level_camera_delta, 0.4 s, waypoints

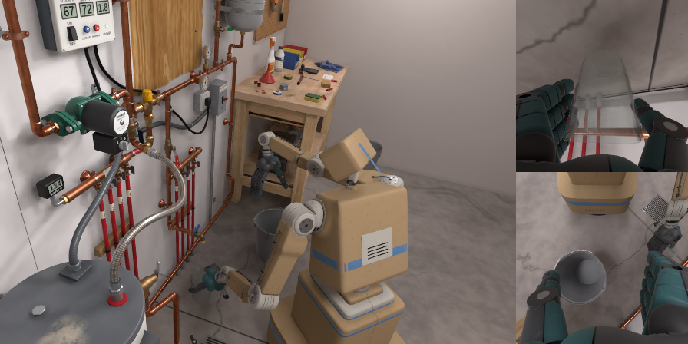R 175 1057 1652, 17 93 -33, -90 1 -44, 156, tips 0 -96 181, 43 93 184, 14 93 184, -14 93 184, -43 93 184. L -144 1492 1355, -52 73 45, -65 1 -76, 105, tips 0 70 180, 43 -61 183, 14 -61 183, -14 -61 183, -43 -61 183. Camera 1614, 5 50 86, 99 -10 0

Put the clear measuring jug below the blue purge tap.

R499500500500500501500 L498520494500499500486t500482501i500509500m500510500r500510500l500509500
